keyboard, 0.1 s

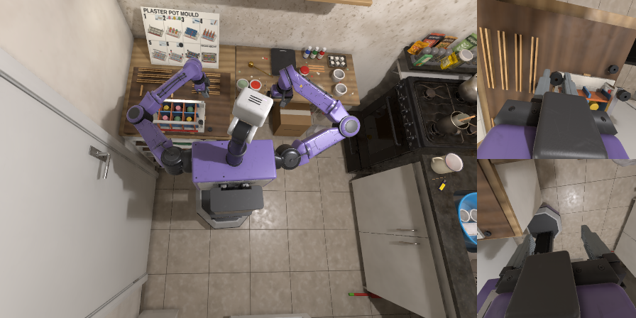R 287 964 581, 0 100 0, 100 0 6, 94. L -78 1074 685, 26 97 1, -3 1 -100, 27. Base. Camera 1193, 9 96 27, 100 -10 0

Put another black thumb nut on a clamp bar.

L> a2 f5 s2 e1 l1 x26
